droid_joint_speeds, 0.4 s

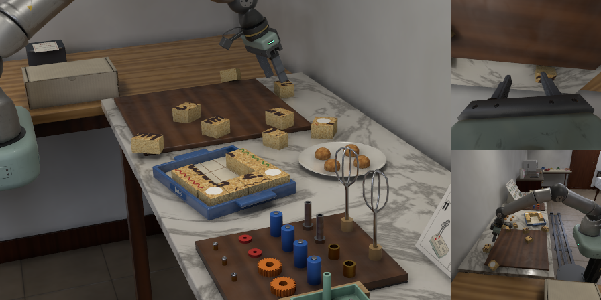R joints -29 57 -29 67 28 41 -12, 762 150 879, 37 -1 -93, -16 98 -7, 62. Torso joints 488. Base. Camera 112 -1574 1441, 26 89 -38, 95 -30 -5

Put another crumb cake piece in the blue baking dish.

[-0.01, 0.49, -0.15, -0.91, 0.03, 0.32, 0.76, 0.44, 0.000, 0.000, 0.000, 0.000]
